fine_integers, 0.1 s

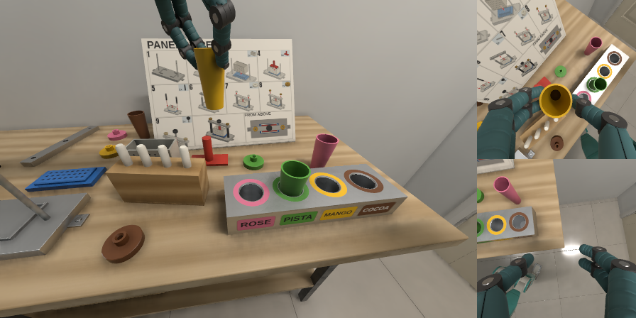R 429 -252 173, 31 14 -94, 40 -92 0, 69, tips 0 -44 145, 12 43 147, -12 42 146. L 432 168 241, 35 -16 -92, -42 -91 -1, 34, tips 0 26 145, 12 -25 146, -12 -25 146. Base. Head 21 36. Camera 190 31 255, 76 29 -59, 35 -94 0
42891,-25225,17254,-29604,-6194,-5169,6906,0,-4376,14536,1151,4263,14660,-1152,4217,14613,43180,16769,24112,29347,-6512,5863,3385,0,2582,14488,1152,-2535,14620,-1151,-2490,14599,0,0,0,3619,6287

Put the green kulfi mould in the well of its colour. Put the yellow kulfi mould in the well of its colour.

42904,-25244,17235,-29602,-6191,-5165,6969,0,-4403,14536,1152,4299,14661,-1152,4228,14611,43316,13450,24327,28999,-7441,5799,1884,0,976,13988,1151,-1216,14195,-1152,-1187,14201,-11,-23,1,3608,6278
